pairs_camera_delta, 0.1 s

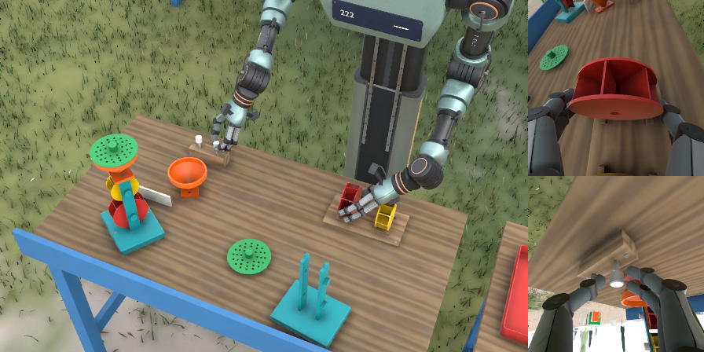R -139 -102 1921, -48 76 44, 45 65 -62, 28, tips 0 -23 145, 12 22 147, -12 22 147. L 245 82 1784, -75 39 54, 39 -40 83, 109, tips 0 64 146, 12 -62 147, -12 -62 147. Base. Camera 2153, -1 -69 -72

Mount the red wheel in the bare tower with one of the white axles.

R: position x=+0 y=+0 z=+0 grip=-5 thumb thumb_x=+0 thumb_y=+4 thumb_z=+1 index index_x=+0 index_y=-5 index_z=+0 middle middle_x=+0 middle_y=-5 middle_z=+0 | L: position x=+0 y=+0 z=+0 grip=-6 thumb thumb_x=+0 thumb_y=-6 thumb_z=+0 index index_x=+0 index_y=+4 index_z=+0 middle middle_x=+0 middle_y=+4 middle_z=+0 | base forward=+0 left=+0 turn_left=+0.0
